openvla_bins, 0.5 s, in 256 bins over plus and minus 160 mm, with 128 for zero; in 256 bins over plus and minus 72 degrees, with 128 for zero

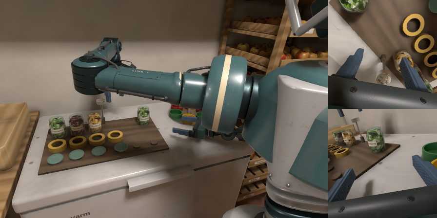R 73 67 887, -91 -13 39, 41 -39 82, 108. L -208 -55 852, -4 89 46, -50 37 -78, 69. Base. Camera 506, 5 -89 -45

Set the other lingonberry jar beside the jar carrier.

128 128 128 128 128 128 250 41 144 95 128 114 121 160 128 128 128
